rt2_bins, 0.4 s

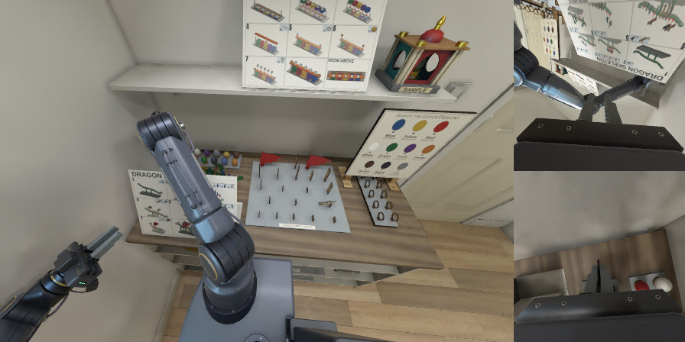R 485 -654 153, 35 0 -94, -12 -99 -5, 4. L 398 -231 271, -56 -82 14, 82 -57 -8, 18. Base. Head -86 49. Camera -21 -80 761, 5 -65 -76, -100 -7 0

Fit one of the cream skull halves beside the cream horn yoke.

0 128 128 126 122 129 129 255 128 128 128 128 128 128 213 128 128 128 128 128
